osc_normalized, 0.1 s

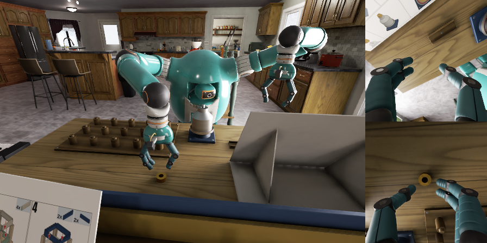R 636 -187 55, 0 -1 -100, -11 -99 1, 41, tips 0 -30 145, 12 28 146, -12 28 147. L 421 265 205, 1 0 -100, -65 -76 0, 52, tips 0 35 146, 12 -34 147, -12 -34 147. Base. Camera 1097 -114 423, -91 0 -42, 0 100 0

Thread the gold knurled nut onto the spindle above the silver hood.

[-0.001, -0.001, -0.004, 0.000, 0.001, 0.010, 0.35, 0.000, 0.000, 0.000, 0.000, 0.000, 0.000, 0.000, 0.000, 0.000, 0.000, 0.000, 0.000, 0.000, 0.000, 0.000, 0.16, 0.000, 0.000, 0.000, 0.000, 0.000, 0.000, 0.000, 0.000, 0.000, 0.000, 0.000, 0.000]
